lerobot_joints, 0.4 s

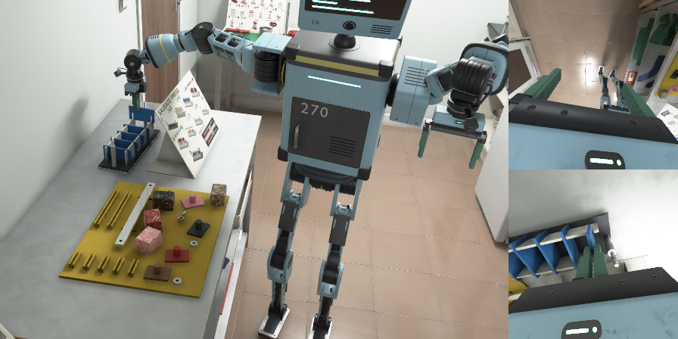R joints 92 121 -115 58 -71 67 15, -66 -825 138, -1 1 -100, -99 -12 0, 5. L joints -27 144 38 74 133 -93 19, 479 355 505, 0 0 -100, 0 -100 0, 110. Torso joints 517. Base. Camera 1676 225 1130, -81 -24 -54, -33 94 7
{"right_j1.pos": 92.1, "right_j2.pos": 121.3, "right_j3.pos": -115.5, "right_j4.pos": 58.0, "right_j5.pos": -70.7, "right_j6.pos": 66.9, "right_j7.pos": 15.2, "right_grip.pos": 4, "left_j1.pos": -26.6, "left_j2.pos": 144.4, "left_j3.pos": 37.9, "left_j4.pos": 73.7, "left_j5.pos": 133.5, "left_j6.pos": -92.7, "left_j7.pos": 18.5, "left_grip.pos": 100, "t1.pos": 517.1, "forward.pos": 0.0, "left.pos": 0.0, "turn_left.pos": 0.0}

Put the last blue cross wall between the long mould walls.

{"right_j1.pos": 99.3, "right_j2.pos": 118.6, "right_j3.pos": -126.2, "right_j4.pos": 53.6, "right_j5.pos": -68.8, "right_j6.pos": 62.6, "right_j7.pos": 13.2, "right_grip.pos": 0, "left_j1.pos": -26.6, "left_j2.pos": 144.4, "left_j3.pos": 37.9, "left_j4.pos": 73.8, "left_j5.pos": 133.5, "left_j6.pos": -92.7, "left_j7.pos": 18.5, "left_grip.pos": 100, "t1.pos": 517.1, "forward.pos": 0.1, "left.pos": 0.0, "turn_left.pos": 0.0}
